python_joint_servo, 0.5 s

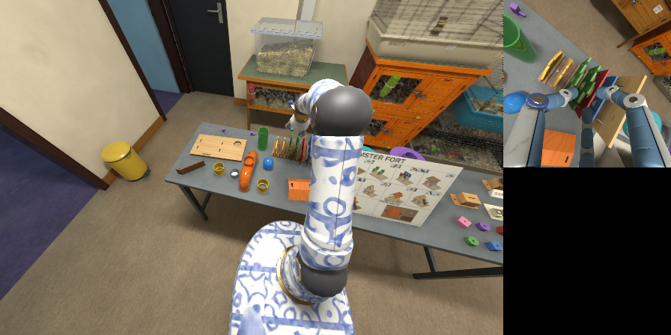R joints -7 32 -8 95 -8 25 100, 668 -29 211, 47 -13 -87, -8 -99 10, 33, tips 0 -24 147, 21 12 147, -21 12 146. Torso joints 530. Base. Camera 13 157 784, 58 4 -82, 7 -100 0
arm.servo_j([-0.115, 0.562, -0.146, 1.661, -0.140, 0.432, 1.749])
arm.gripper.move(0.033)
arm.move_thumb(0.000, -0.024, 0.147)
arm.move_index(0.021, 0.012, 0.147)
arm.move_middle(-0.021, 0.012, 0.146)
torso.move(0.530)
base.move(0.000, 0.000, 0.000)

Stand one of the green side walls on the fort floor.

arm.servo_j([-0.100, 0.651, -0.140, 1.620, -0.060, 0.370, 1.824])
arm.move_thumb(0.000, -0.024, 0.146)
arm.move_index(0.022, 0.013, 0.147)
arm.move_middle(-0.022, 0.013, 0.147)
